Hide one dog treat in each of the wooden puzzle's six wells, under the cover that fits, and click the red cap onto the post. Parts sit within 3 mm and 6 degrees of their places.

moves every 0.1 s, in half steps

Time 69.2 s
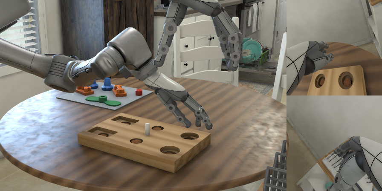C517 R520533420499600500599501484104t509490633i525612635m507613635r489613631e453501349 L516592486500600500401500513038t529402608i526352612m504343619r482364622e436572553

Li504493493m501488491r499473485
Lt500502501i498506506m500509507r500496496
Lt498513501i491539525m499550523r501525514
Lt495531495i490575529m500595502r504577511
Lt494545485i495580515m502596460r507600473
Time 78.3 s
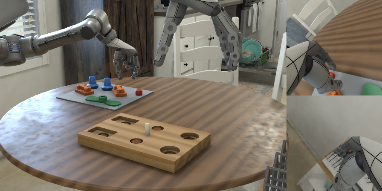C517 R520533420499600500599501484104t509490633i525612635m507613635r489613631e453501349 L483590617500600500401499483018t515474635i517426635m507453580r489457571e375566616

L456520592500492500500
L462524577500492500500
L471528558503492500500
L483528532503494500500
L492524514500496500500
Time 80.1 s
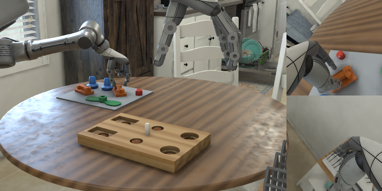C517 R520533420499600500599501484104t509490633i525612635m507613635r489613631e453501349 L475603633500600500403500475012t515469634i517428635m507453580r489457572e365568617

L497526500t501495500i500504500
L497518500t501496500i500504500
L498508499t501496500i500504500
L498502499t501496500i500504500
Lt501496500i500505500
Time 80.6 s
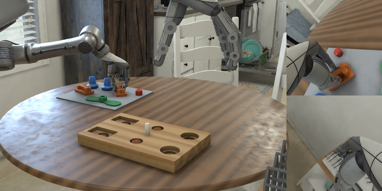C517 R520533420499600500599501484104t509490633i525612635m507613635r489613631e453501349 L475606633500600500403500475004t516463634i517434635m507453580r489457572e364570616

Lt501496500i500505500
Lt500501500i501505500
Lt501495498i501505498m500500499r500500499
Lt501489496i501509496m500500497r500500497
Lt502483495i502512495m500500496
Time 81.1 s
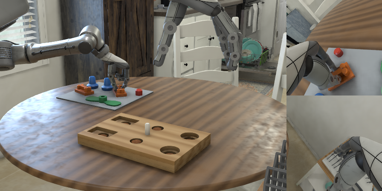C517 R520533420499600500599501484104t509490633i525612635m507613635r489613631e453501349 L475607633500600500403500475001t516463634i517437635m507453579r489457570e364570616

Lt501485495r500500497
L498488499t501486496m500500497r500500497
L498472496t501486496m500500497r500500497
L499454484500498500500t501486496m500500497r500500497
L502444464500492500500t501486496m500500497r500499497
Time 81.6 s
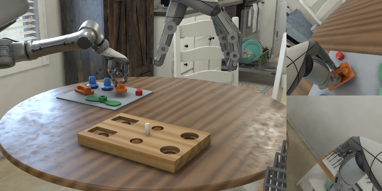C517 R520533420499600500599501484104t509490633i525612635m507613635r489613631e453501349 L476600630500600500403500474001t517461634i517436635m507453573r489456565e365569617

L505448441500486500500t501487495m500500497r500499497
L507458418500482500500t501487495m500500497r500499497
L509468404500482500500t501487495m500500497
L509476399499480502500t501487496m500499497r500499498
L509486399499480502500t501487496r500498499
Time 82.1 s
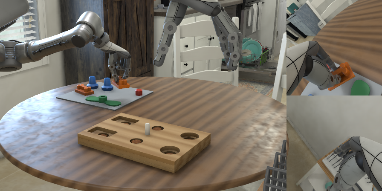C517 R520533420499600500599501484104t509490633i525612635m507613635r489613631e453501349 L478591610500600500409500459001t517461634i517436635m507452569r489455561e372570615

L510490397500480500500t501487496
L508494396499480502500t501487496
L508496396499480502500t501487496
L508498396499480502500t502487496
L509500394500480503500t502486496
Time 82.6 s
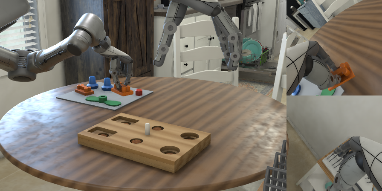C517 R520533420499600500599501484104t509490633i525612635m507613635r489613631e453501349 L480590582500600499418500442001t517461634i517436635m507452568r489453561e388578605

L511500396500480503500t502486496e576502455
L509502394500480500500t502487496e574472468
L508504396500480500500e573460473
L509506399499480502500e578444473
L508508406499480502500e577420481
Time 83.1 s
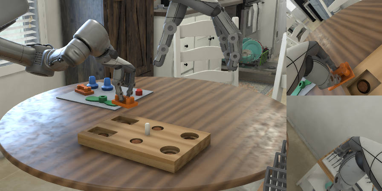C517 R520533420499600500599501484104t509490633i525612635m507613635r489613631e453501349 L484591551500600500433500426001t517461634i517436635m507452568r489453561e408571596

L506510422499480502500e569414482
L503514447499482502500e550440480
L499518474497486500500e528466486
L497514490497490500500e512486494
Le505496496
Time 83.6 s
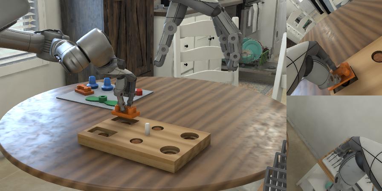C517 R520533420499600500599501484104t509490633i525612635m507613635r489613631e453501349 L485596541500600500444500417001t517461634i517436635m507452568r489453561e420557592

L497500500
hold
hold
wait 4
L494508501500498500500
L494518501500496500500e501498498
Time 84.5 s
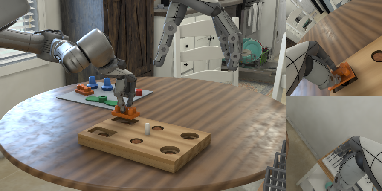C517 R520533420499600500599501484104t509490633i525612635m507613635r489613631e453501349 L484596541500600500444500417001t517461634i517436635m507452568r489453561e420558592

L496522499e502492501
L497520500500498500500e503488502
L497518500e503488502
L497512500e502492501
L497506500e502492501
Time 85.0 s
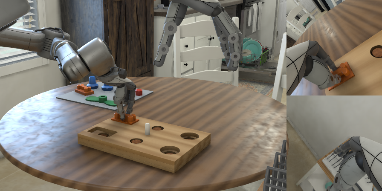C517 R520533420499600500599501484104t509490633i525612635m507613635r489613631e453501349 L484602541500600500445500416001t517461634i517436635m507452568r489453561e420555592

Le502494501
L497498500
hold
Lt501490497i501510497
L497500500t500497499i500503499
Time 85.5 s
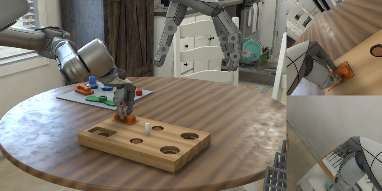C517 R520533420499600500599501484104t509490633i525612635m507613635r489613631e453501349 L484602541500600500445500416001t517461634i517436635m507452568r489453561e420554593

Lt500501500i500499500e502490501
hold
Lt500501500
Lt500501500i500499500
L499498502t500503500i500497500
L496484505t499508500i500492500m500500502r500501503e504474505
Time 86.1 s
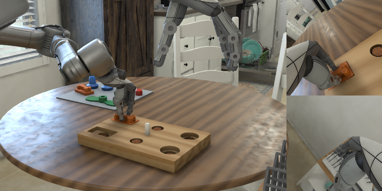C517 R520533420499600500599501484104t509490633i525612635m507613635r489613631e453501349 L484602541499600500445500416005t516464634i517434635m507452568r489453561e420553593

L493468512t498510500i499488500m500503505r500501506e501446516
L482464534500502500500i499493500m500501507r500501506e484428535
L471470558500504500500i499498500m500500507r500501505e460424553
L463478580500506500500m500499506r500502504e437442563
L457484590499506502500m500500504r500502504e423460565
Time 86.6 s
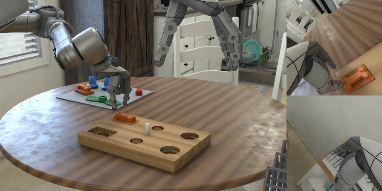C517 R520533420499600500599501484104t509490633i525612635m507613635r489613631e453500349 L479595552500600500443500418019t515474634i516424635m507453577r489456569e413536604

Re503506502 L455490594499506502500e410474563
L457490593500506500500m499500502e407482557
L457492593500508500500
L455496594500508500500
L455496594500506500500
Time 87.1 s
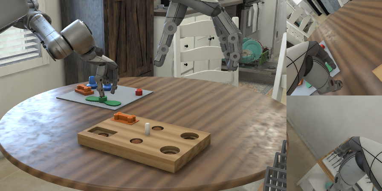C517 R520533420499600500599501484104t509490633i525612635m507613635r489613631e453501349 L467593578500600500437500422019t514474634i516424635m506453580r489457571e386530619

L455498594500506500500
L456500595500508500500
L457500593500508500500
L456500592500506500500
L456500592501506498500
